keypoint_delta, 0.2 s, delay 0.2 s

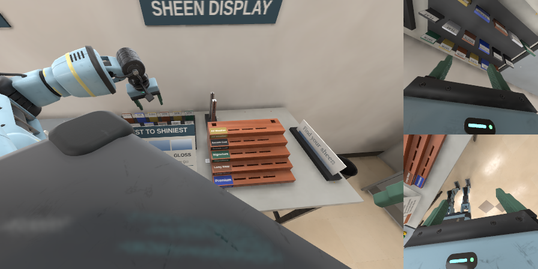R 363 245 43, 0 100 0, 84 0 -54, 110. L -232 358 520, -4 95 32, -94 8 -34, 81. Base. Head 33 47. Camera 589, 0 73 68, 100 0 0

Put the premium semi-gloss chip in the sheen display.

R500500500 L484528522526506451454505499 B500500500
